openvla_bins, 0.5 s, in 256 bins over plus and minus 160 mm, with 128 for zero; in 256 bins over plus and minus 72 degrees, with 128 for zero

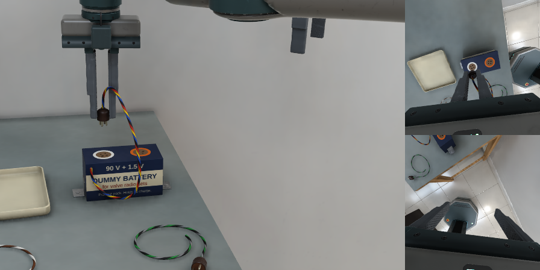R 193 -176 1119, -4 92 38, 40 -33 85, 128. L -176 -44 1088, -4 93 38, 99 -2 15, 21. Camera 541, 4 -92 -38

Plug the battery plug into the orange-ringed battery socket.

128 128 128 128 128 128 255 142 128 131 131 70 104 0
